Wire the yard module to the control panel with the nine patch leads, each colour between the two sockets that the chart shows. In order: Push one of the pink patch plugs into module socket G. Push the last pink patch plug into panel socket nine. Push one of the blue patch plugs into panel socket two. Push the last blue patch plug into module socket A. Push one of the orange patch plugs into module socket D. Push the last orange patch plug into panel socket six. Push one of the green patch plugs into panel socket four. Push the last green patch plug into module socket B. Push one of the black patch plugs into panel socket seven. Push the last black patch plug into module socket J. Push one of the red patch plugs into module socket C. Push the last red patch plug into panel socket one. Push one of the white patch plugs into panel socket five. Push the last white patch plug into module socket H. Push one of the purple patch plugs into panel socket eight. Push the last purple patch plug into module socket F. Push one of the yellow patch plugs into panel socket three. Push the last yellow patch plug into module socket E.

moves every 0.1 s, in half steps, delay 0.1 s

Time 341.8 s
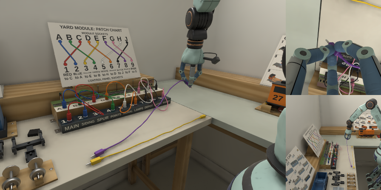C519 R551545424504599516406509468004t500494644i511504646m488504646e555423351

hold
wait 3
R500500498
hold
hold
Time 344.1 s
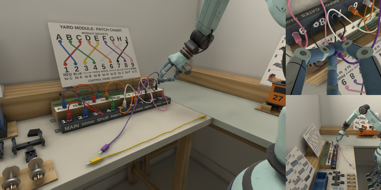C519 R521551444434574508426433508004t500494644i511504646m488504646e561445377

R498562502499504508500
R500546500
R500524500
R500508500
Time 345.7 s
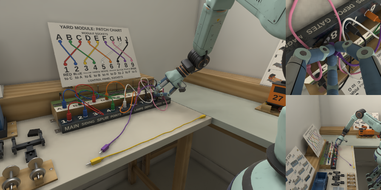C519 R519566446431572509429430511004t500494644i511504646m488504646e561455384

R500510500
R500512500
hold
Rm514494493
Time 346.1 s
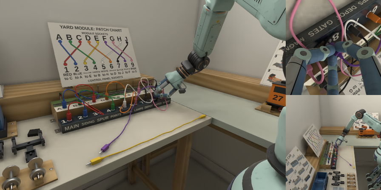C519 R519568446431572510429430511004t500495644i511504646m488504646e561456385

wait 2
R498502500t500502499i488495494m512495494
R498500500498500498500t500497501i494499497m506499497
R496496499496500485500t500490502i501503499m499503499
R494490501496500473500t500489502i503504500m497504500
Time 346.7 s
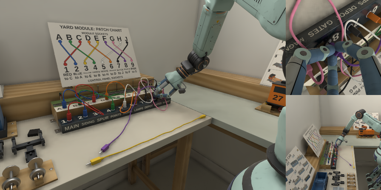C519 R519568446431572509429431511004t500494644i511504646m488504646e560456384

R492488501495500467500t500491502i503504500m497504500
R492488501495500467500i503504501m498503501
R491488503495500467500i501502500
R491486503495498465500i500500501
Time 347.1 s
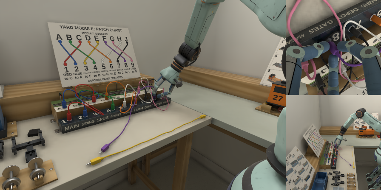C519 R518566446452587506414451513019t500483647i515509647m485509646e553450380

R492488501495498465500i500499500m501500500
R491490503495500467500
R491490503495500467500
R494490501495500467500t500505500i495497500m504497500
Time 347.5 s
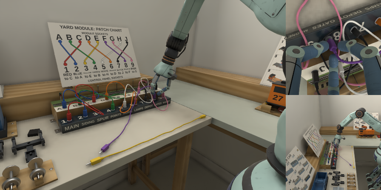C519 R517564446472596503405472514019t500482647i515508647m485509647e548449378

R494492499495500465500m504497500
R494498499497500467500t500505500m504497500
R498502502499500480500t500503499i496498498m504498498
Rt500507497i491495495m509495495
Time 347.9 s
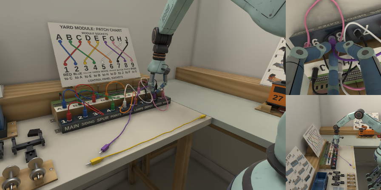C519 R516562446497600500401497514009t500487647i511506647m489507647e541452377

R500506500t500503498i496498498m503498498
R500510498t500506497i492496496m507496496
R500514498t500509495i488493492m512493492
R500520498t500510495i486492492m513492492
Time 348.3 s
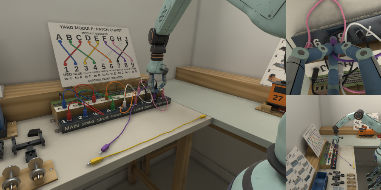C519 R516563446500600500401500514002t500491645i507504645m492504645e540453378

R502524498t500510495
R502526498i487493492
R500524498
R500520498
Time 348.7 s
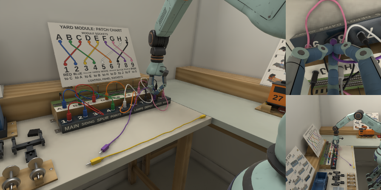C519 R516565446500600500401500514001t500491645i507503644m493504644e539454378

hold
R500520500
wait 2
R500510498t500508496i489494494m511494494
R500500498t500501499i497499498m504498498
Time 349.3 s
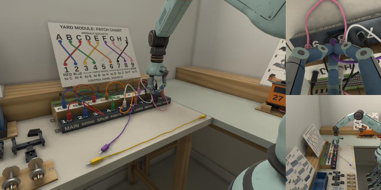C519 R516565446500600500401500514001t500491645i507503644m493504644e539454378

R500492500t500493501i506504501m495503501
R502484498t500491502i509506502m491505502
R502462498498500502500t500491502i509506503m491506503
R501440496495500503500t500496501i505503502m494504502
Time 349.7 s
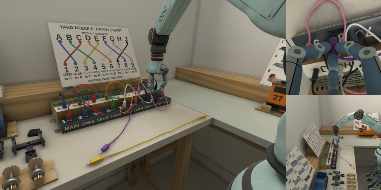C519 R516562446500600499401500514014t500484646i513507646m487507646e540452377

R496422485493498505500
R490418470491496507500m500500499
R478440446486496510500m501500500
R465472424480496511500
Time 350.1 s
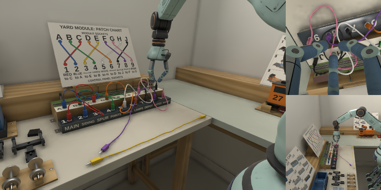C519 R515546441495600494401496512021t500481647i516509647m484509646e542444372

R459492413480494513500
R455504410480494513500
R455506410482496511500
R455506410482496511500
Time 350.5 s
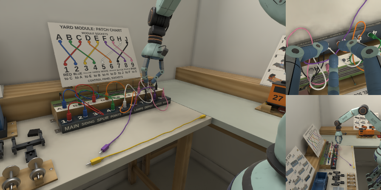C519 R506544422487597480401489510021t500481647i516509647m484510647e541438366

R457506410482494511500
R457506412482496511500
R455508408482496511500
R455508408484496510500
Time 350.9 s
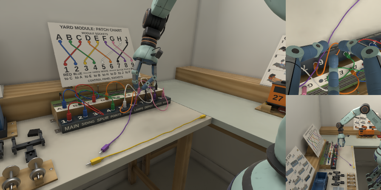C519 R496545401480593468402482508021t500481647i516509647m484510647e539434360

R455510410484496510500
R455516412482496511500
R458530417482496511500
R461546423484496512500
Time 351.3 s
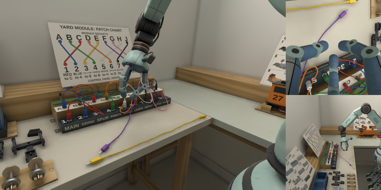C519 R485549379474586455403475508021t500481647i516509647m484510647e534433356

R468560434486496510500
R474568445489496508500
R481560463491498505500
R490544476493500503500
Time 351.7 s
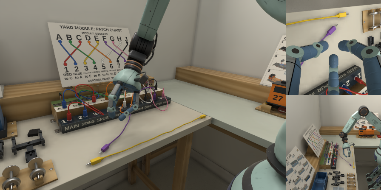C519 R480561367471580448405471508021t500481647i516509647m484510647e529438359

R496524487
R499508496500500502500
R500500500
hold
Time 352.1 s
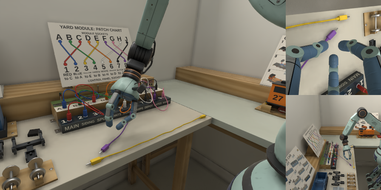C519 R478565365470579446405469508021t500481647i516509647m484510647e526442362

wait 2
R494512489500496500500
R486526476500494500500
R481536467500492500500
R481538467500490500500
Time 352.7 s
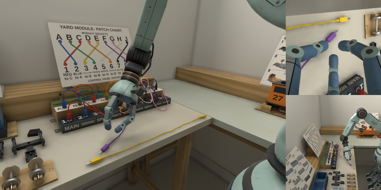C519 R476569362472579445405469505021t500481647i516509647m484510647e522445362

R486532474
R492526487500496500500
R497524493
R498522498
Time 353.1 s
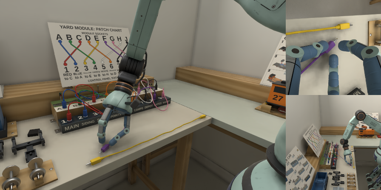C519 R474575357475579444405470500021t500481647i516509647m484510647e518450363

R500516500
R500510500t500505500i495497500m505497500
R500508500
Rt500503501i495497500m504496500
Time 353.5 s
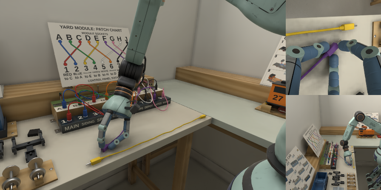C519 R474578357475579444405469500017t500485646i515509647m486509647e517451363

R498506500t500497501i495497500m499499500
Ri495497499
Ri495497499
Rt500501500i496498498m503496498
Rt500505498i492496495m508493495
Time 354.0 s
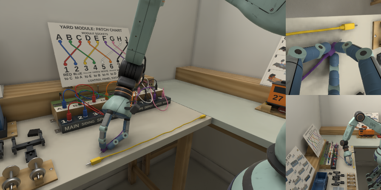C519 R474578357474578443405469500009t500487646i510505647m489508646e517451364

Rm508494496
R500504500
R500492500i491495495
R500476500t500505498i491495495m508493495
R499468504t500507497i495497498m510492494
R501466508504498499500t500508496i498499499m511491493
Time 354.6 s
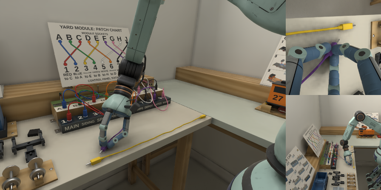C519 R474576357474579444405469501005t500487646i504502644m489508647e518450363

R502470516513498496500i499499500
R503470523521496493500
R504466527528494492500m510490493
R503462531532494491500
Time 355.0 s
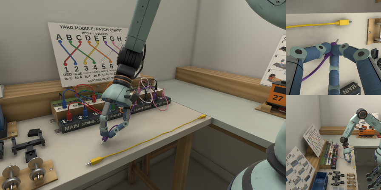C519 R475568361479585453404473495004t500487646i504502644m490508646e522440356

R503460535532494489500
R504458537532494489500t500509496m510488493
R503460535532494491500
R503464531530494490500t499510495i498499499m511487491
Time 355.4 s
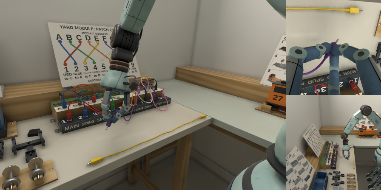C519 R475561368486595471403481486004t500487646i504502644m490508646e525434350

R502472525524496491500t499509495i499500500m510488492
R501478518517498495500t499510495i500500501
R500488510510498498500i501500501m509488493
Rt499509495
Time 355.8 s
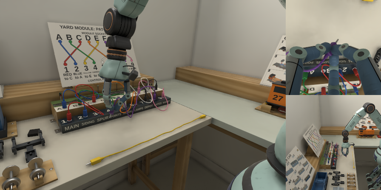C519 R476554375492599489403490480004t500487646i504502645m490507646e527428343

Rt499510495
hold
R501498504502500498500t499508496
R503488519509500497500t499508496m508489493
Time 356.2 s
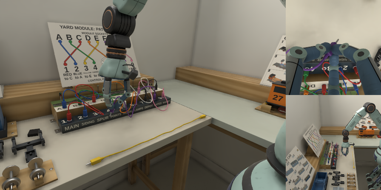C519 R476554375492599490403490480004t500487646i505502645m490507646e527428343

R506476539515498496500t499507497m508489494
R509464562523496493500t499508496
R512458579531494493500t499508496i501500500
R513458589536494491500t499510495i500501500m509488493
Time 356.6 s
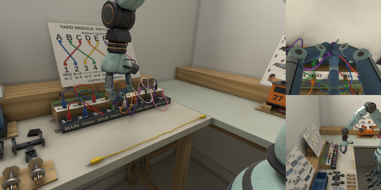C519 R477549384495600501403495477005t500487646i505502645m490507646e529427342

R513462597536494491500t499510495i499500500m510487492
R515474599538494490500t499511494i498499499m512487491
R515486601538494490500t499510495m511487492
R514494603538494492500t499510495i499499499
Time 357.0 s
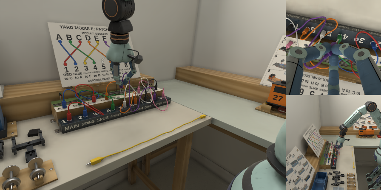C519 R481541405500596527404508473005t500487646i505502645m490507646e531426343

R516500604536494491500t499510495
R516512595534496491500
R511526585533496493500
R508550556527496494500
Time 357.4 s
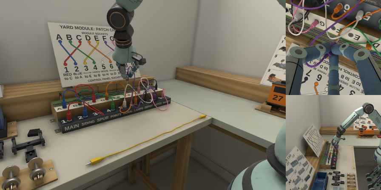C519 R484542430505585553406522473004t500487646i505502645m490507646e527433351

R502566525517496497500
R501562508510498498500
R500546502t500508496i491496494m512492493
R500526500t500507497i493497496m510493494
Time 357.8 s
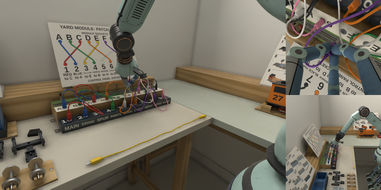C519 R485554436506578562408528474004t500487646i505502645m490507646e522441356

Rt500505498i496498498m508494496
Rm508493495
Rt500506497
hold
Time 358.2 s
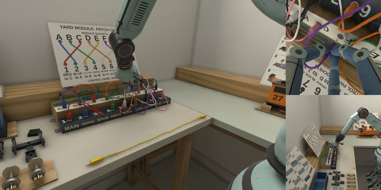C519 R485556436506578562408528474003t500487646i503501644m490508647e521441356

R500506500498500502500
R500512502
R500512502
hold
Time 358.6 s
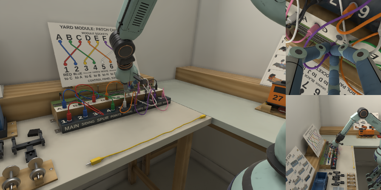C519 R485557436505579562407527474003t500487646i503501644m490508647e521442357

hold
R500500500493500503500
R498500500489500504500
R497500504
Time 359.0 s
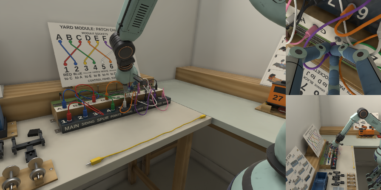C519 R485558436505580560407526473003t500487646i503501644m490508647e521442358

R497504506
R497506504
R500506502
R500506502
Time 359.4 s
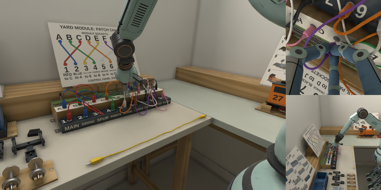C519 R484559437504582558407524472003t500487646i503501644m490508647e521443358

R500508502
R500510502
R502510502t500507497i496498497m510493494
Rt500508497i495498497m511492494
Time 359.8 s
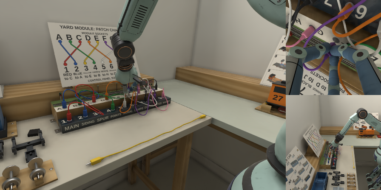C519 R484560437504582558407524473003t500487646i502501643m490508647e521444359

Rt500509496i494497496m512491493
hold
hold
R500508502
R500510502
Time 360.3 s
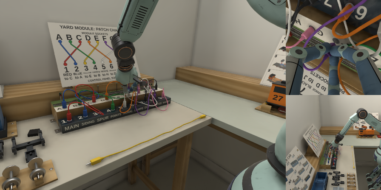C519 R484560437504582558407524473002t500487646i502501643m490508647e521444359

R500510502
R500508500
hold
hold
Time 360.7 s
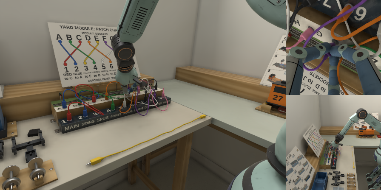C519 R484561437504582558407524473002t500487646i501501643m490508647e521444359

R500504500i495497497
R500500500498500500500t500506497i499500499m508494495
R501494504486500500500t500500499i507504502m501498498
R502490510474500500500t500496501i512507504m496500500
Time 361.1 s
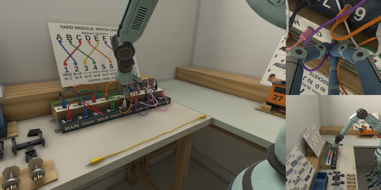C519 R484561437504582557407524473002t500487646i502501643m490508647e521444359

R500486510469498501500i513507504m495500500
R500484510467498503500t500497501i508505503m495500501
R500486510467498503500i504502501
R500488510467498503500m499500500
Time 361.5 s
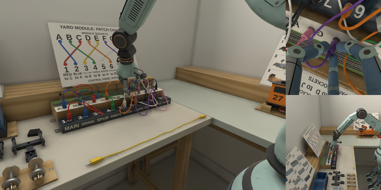C519 R485558438503592538407517468017t500483647i514508647m486508646e524444362

R501488508467498503500
R501490508465498503500t500506500i495497500m505498500
R501492508465498503500
R499496506469498503500t500506500i495497500m505498500
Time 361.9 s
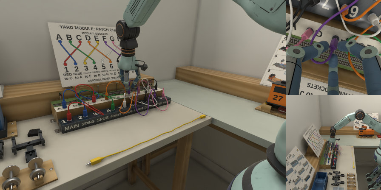C519 R485556440501599514407506464017t500483647i514508647m486508647e525450368

R500500502482500501500t500503498i496498498m504498498
R500502500t500507496i491495495m508495495
R500506500t500501500i499500500m501499500
R502510500i500500501
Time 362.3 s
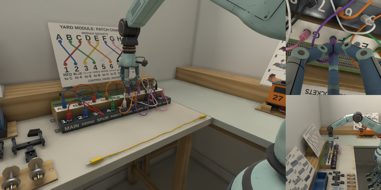C519 R484556440500600500407500463003t500490645i508504645m492505645e526456373

R502516500t500503498i495497497m505497497
R500518500t500510495i487493492m512493493
R500520498t500507497i490495495m509495495
R502524498i493496497m508495496
